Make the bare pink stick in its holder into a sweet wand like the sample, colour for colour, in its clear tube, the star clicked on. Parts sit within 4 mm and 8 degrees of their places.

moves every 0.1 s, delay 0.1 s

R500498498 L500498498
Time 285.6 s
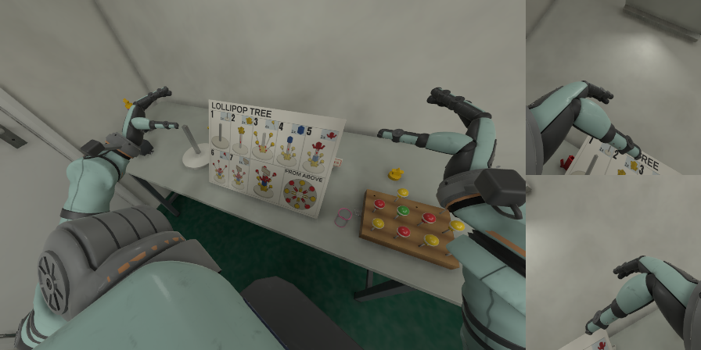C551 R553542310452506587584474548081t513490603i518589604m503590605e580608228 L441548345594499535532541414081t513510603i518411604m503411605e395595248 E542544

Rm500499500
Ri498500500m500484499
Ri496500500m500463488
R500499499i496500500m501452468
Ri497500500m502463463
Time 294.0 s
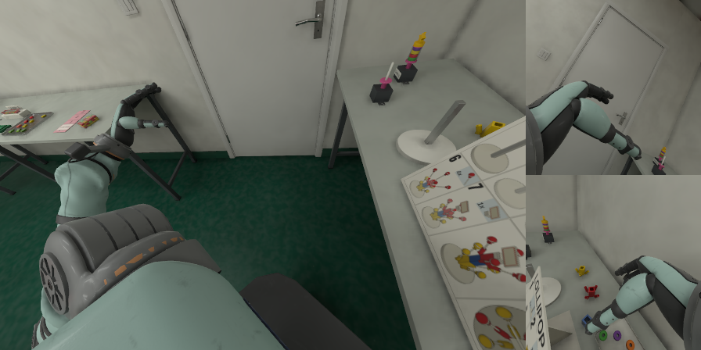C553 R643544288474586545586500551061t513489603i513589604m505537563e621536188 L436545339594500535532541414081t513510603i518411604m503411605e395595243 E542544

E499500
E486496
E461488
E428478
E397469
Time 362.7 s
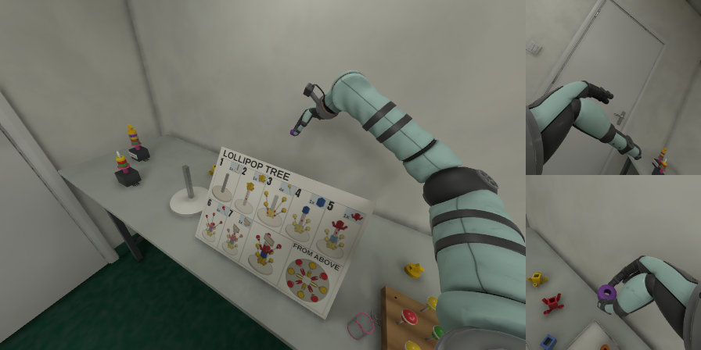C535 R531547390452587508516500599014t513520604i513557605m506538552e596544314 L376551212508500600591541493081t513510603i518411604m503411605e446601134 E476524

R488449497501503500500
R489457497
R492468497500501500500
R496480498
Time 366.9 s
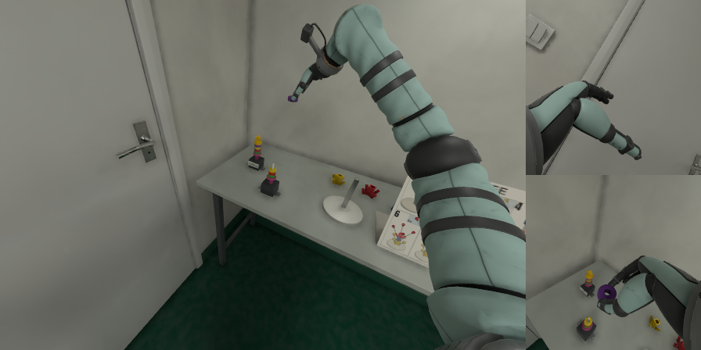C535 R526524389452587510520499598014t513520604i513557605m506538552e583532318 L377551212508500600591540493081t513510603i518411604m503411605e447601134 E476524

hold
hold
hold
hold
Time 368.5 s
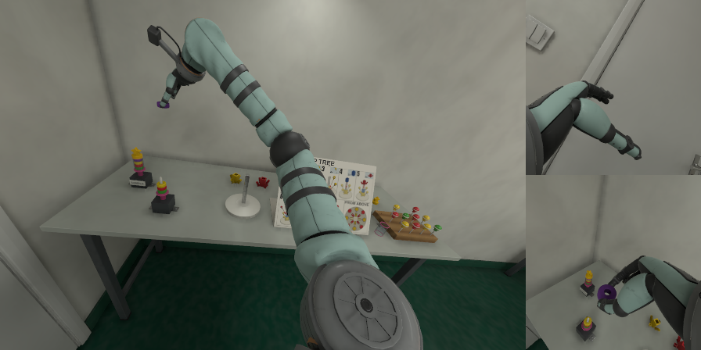C529 R435526376454587483464499593014t513520604i513557605m506538552e521534346 L404553146453500588581541543081t513510603i518411604m503411605e505603118 E443523

hold
hold
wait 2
Re495504500
Re491512500
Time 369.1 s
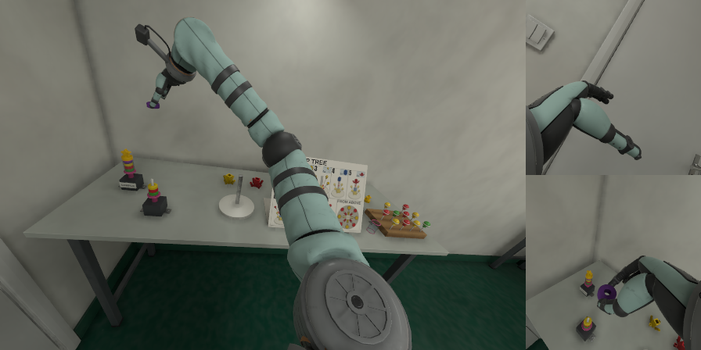C528 R432526375454587482462499593014t513520604i513557605m506538552e519534347 L406553144451500587580541545081t513510603i518411604m503411605e507603118 E442523

Re486515500
Re484515499
Re482516498
Re485512497
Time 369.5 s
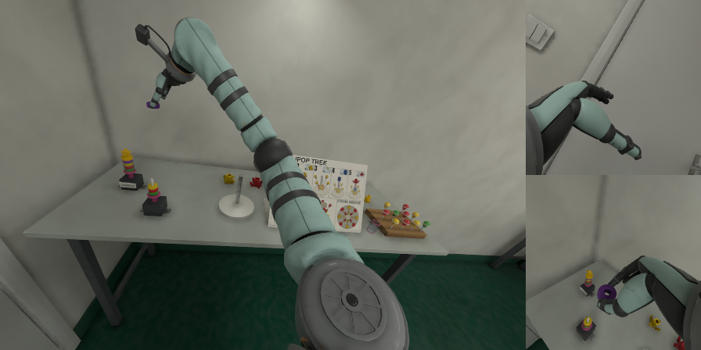C529 R432526375455587482462500593014t513520604i513557605m506538552e513539347 L406553144451500587580541545081t513510603i518411604m503411605e507603118 E442523

hold
hold
hold
hold
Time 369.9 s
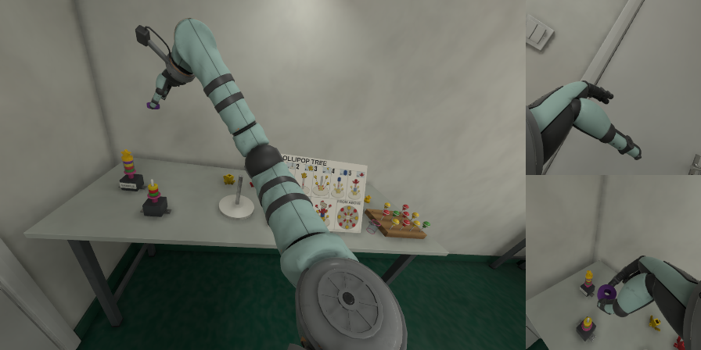C528 R432527375454587482462499593014t513520604i513557605m506538552e510543346 L406553144451500587580541545081t513510603i518411604m503411605e507603118 E442523

hold
R500508501
R500519502500499500500
R499529504500497500500
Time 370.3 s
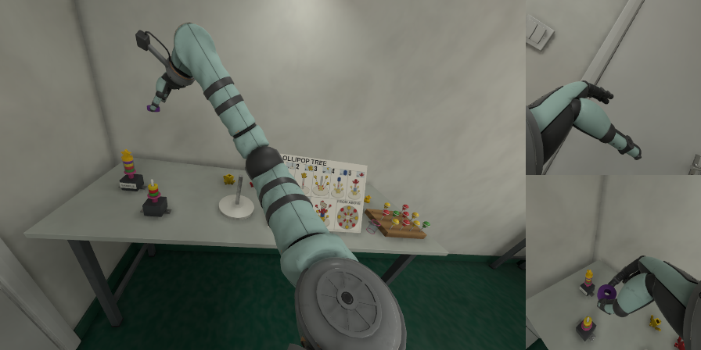C528 R431530375455587482462499593014t513520604i513557605m506538552e510544346 L406553144451500587580541545081t513510603i518411604m503411605e507603118 E442523

R498538507500497500500
R498544508500497500500
R498545507500497500500
R498546507500497500500
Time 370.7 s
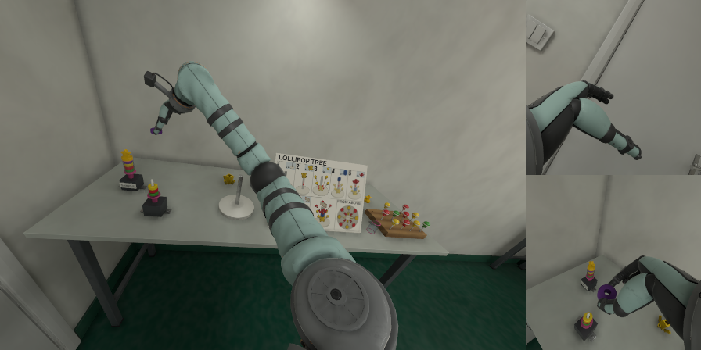C528 R430548378456587480458499591014t513520604i513557605m506538552e515555348 L406553144451500587580541545081t513510603i518411604m503411605e507603118 E442523

R498546507500497500500e506531499
R497546507500496500500
R497546507500496500500
R497543506500497500500
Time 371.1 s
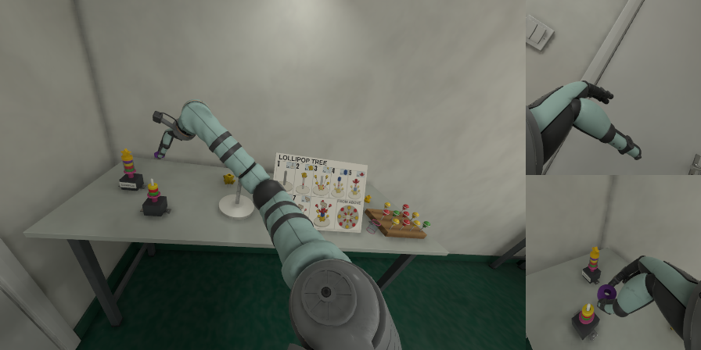C529 R429568381457587478453499588014t513520604i513557605m506538552e518568348 L406553144451500587580541545081t513510603i518411604m503411605e507603118 E442523

R498539506500498500500
R499530504500498500500
R500520502
R500509501
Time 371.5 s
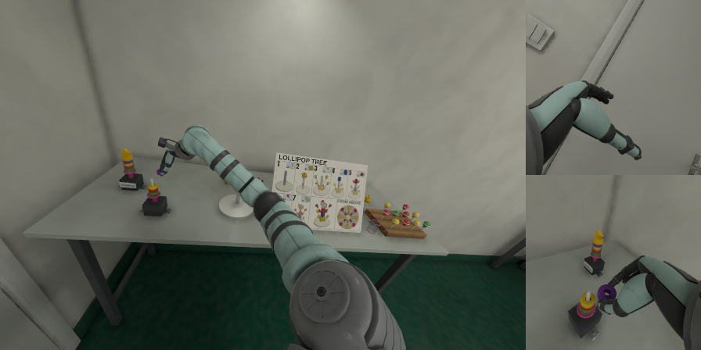C529 R427585384458587476450500587014t513520604i513557605m506538552e520576347 L406553144451500587580541545081t513510603i518411604m503411605e507603118 E442523

hold
hold
hold
R493498495
R485499492
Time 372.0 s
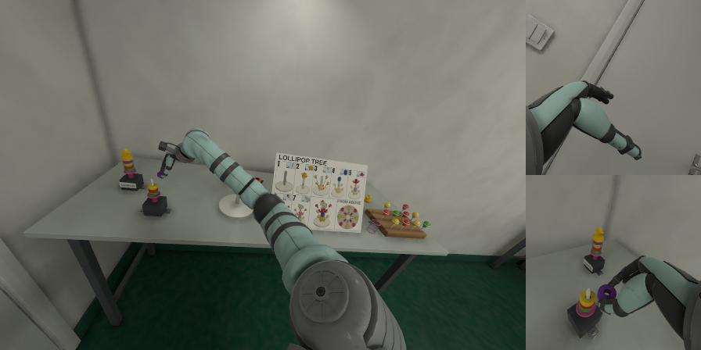C528 R427586384458587476450500587014t513520604i513557605m506538552e520578346 L406553144451500587580541545081t513510603i518411604m503411605e507603118 E442523

R484501491
R486501492
R493504495
R499507498500500501500
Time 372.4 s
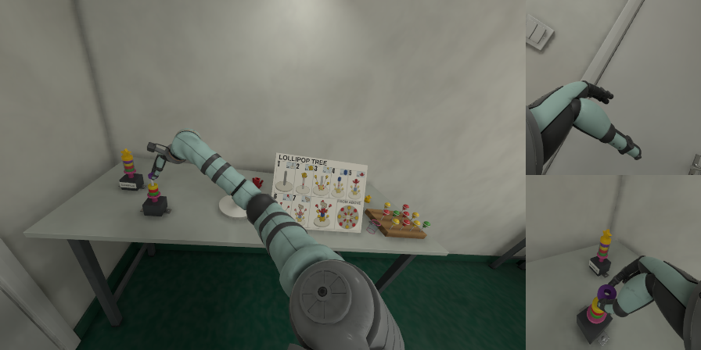C528 R421587381458588476450500587014t513520604i513557605m506538552e515578345 L406553144451500587580541545081t513510603i518411604m503411605e508603118 E442523

R501510499
R501512500
R501511500
R501508500
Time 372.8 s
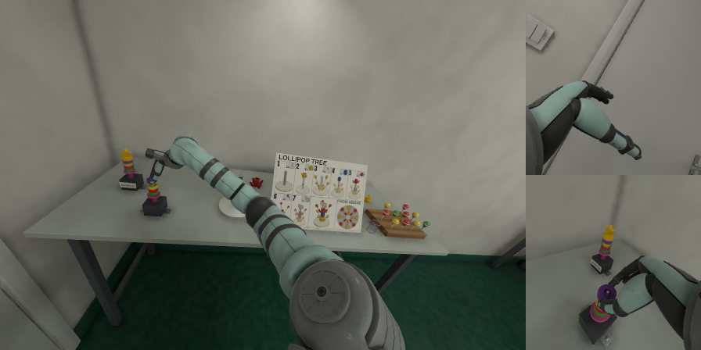C529 R420592380457587476450499587014t513520604i513557605m506538552e515580344 L406553144451500587580541545081t513510603i518411604m503411605e507603118 E442523

hold
R501500499
hold
hold
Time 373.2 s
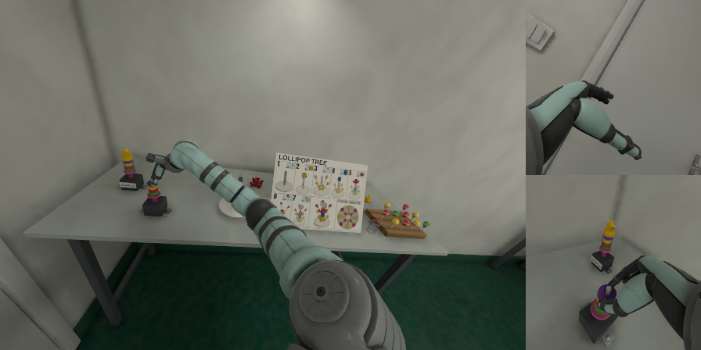C528 R420595380457587476450499587014t513520604i513557605m506538552e516582344 L406553144451500587580541545081t513510603i518411604m503411605e507603118 E442523

Rt501508499i500492498
R501498500t500503500i500497500
Rt500499500i500501500
Rt500499500i501501500
